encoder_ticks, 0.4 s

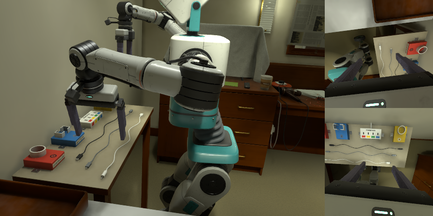R joints 127 48 -102 109 -61 96 -113, 392 -204 301, 0 3 -100, -12 -99 -3, 101. L joints 46 96 -39 121 -66 86 -63, 320 353 186, 0 -31 -95, 100 0 0, 128. Torso joints 336. Base. Camera 62 1032 527, 10 -94 -34, -99 -12 5
3495,2595,888,3285,1357,3143,762,101,2577,3142,1607,3425,1294,3031,1336,128,336,0,0,2048

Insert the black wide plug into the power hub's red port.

3496,2729,863,3351,1336,3132,894,80,2577,3142,1608,3425,1294,3032,1336,128,336,0,0,2048
